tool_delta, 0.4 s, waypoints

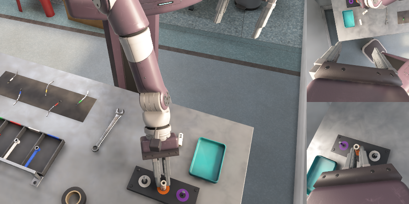R 26 701 241, 10 72 -69, -99 0 -14, 14. L 209 425 540, -23 90 -37, -79 5 61, 94. Camera 738, 0 81 58, 100 0 0

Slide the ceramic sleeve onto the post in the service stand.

R497500502500500500486 L500500499
